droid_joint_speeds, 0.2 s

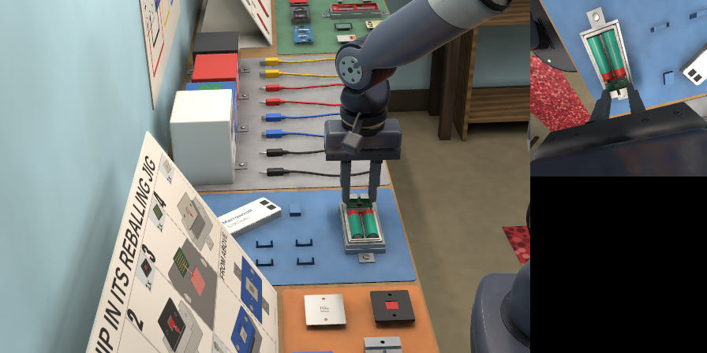R joints 37 20 109 0 49 -133, 337 -206 44, 2 -2 -100, 99 11 2, 31. Torso joints 399. Camera 349 830 695, 11 -85 -51, -99 -11 -4

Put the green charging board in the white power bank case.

[-0.07, -0.18, 0.34, -0.16, -0.61, 0.18, 0.76, 0.000]
